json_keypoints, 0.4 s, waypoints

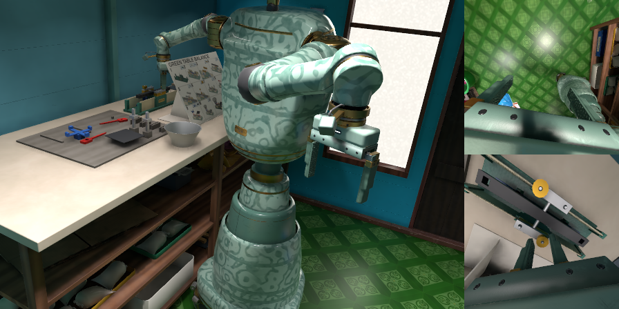R -14 -766 106, 0 -1 -100, -38 -93 1, 30. L 410 554 269, 0 0 -100, 0 -100 0, 110. Base. Camera 1013 939 603, -61 -69 -39, -77 64 7
{"right": {"points": [-13.5, -764.8, 225.7, -4.1, -742.2, 105.6, -23.2, -788.9, 105.9]}, "left": {"points": [410.3, 554.4, 389.4, 410.2, 489.4, 269.4, 410.2, 619.4, 269.4]}, "base": [0.0, 0.0, 0.000]}

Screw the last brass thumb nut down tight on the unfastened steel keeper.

{"right": {"points": [-13.3, -766.2, 226.1, -25.1, -743.8, 106.1, -2.2, -788.7, 106.1]}, "left": {"points": [410.5, 554.3, 389.3, 410.4, 489.3, 269.3, 410.4, 619.3, 269.4]}}
